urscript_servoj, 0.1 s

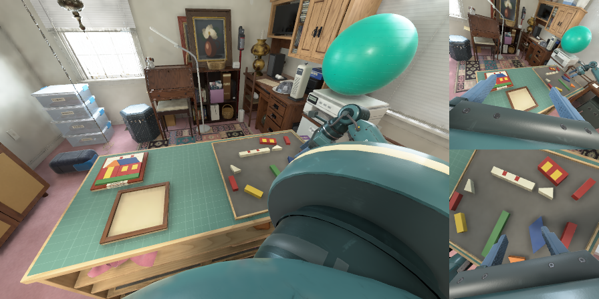R joints -43 45 74 102 -100 95 -40, 222 -612 968, 44 10 -89, 18 -98 -2, 69. L joints 49 40 -1 111 -83 85 -10, 466 192 1246, 42 -85 -33, -88 -46 8, 110. Torso joints 421. Base. Head -43 39. Camera 92 -58 1361, 57 -53 -63, -68 -73 0
servoj([-0.7522, 0.7783, 1.2875, 1.7840, -1.7387, 1.6570, -0.6961]) # right
rq_move(94) # right
servoj([0.8530, 0.6968, -0.0093, 1.9439, -1.4563, 1.4922, -0.1822]) # left
rq_move(0) # left
set_torso([0.421])
set_base([0.000, 0.000, 0.0000])
set_head([-0.7517, 0.6793])

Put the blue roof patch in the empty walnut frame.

servoj([-0.7733, 0.8267, 1.2394, 1.7013, -1.8105, 1.6271, -0.7066]) # right
rq_move(93) # right
set_base([0.000, 0.000, -0.0001])
